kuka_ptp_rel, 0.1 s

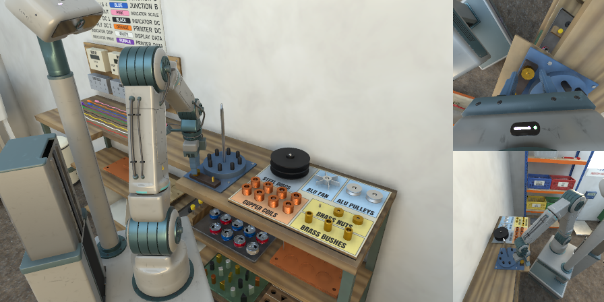R joints -70 12 -6 121 1 48 85, 233 357 52, 0 -1 -100, 38 92 0, 46. Torso joints 369. Base. Camera 78 -622 668, 23 84 -49, 96 -29 -4

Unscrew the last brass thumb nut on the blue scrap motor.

PTP_REL {A1 0.06, A2 0.43, A3 0.06, A4 0.22, A5 0.04, A6 -0.64, A7 -0.03}
